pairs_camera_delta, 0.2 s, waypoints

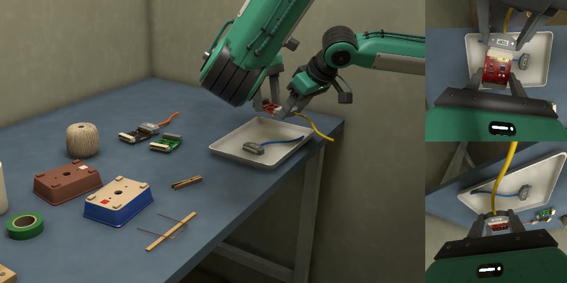R 193 -76 1146, -39 61 69, -71 28 -64, 54. L 141 -97 1194, 16 96 25, -71 28 -65, 59. Camera 493, 2 -91 -41

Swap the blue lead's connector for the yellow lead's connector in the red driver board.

R: position x=-4 y=-2 z=+4 rotation rx=+0.3 ry=-0.1 rz=+0.3 grip=-10 | L: position x=+3 y=+1 z=-2 rotation rx=-0.5 ry=+0.3 rz=-0.4 grip=-10
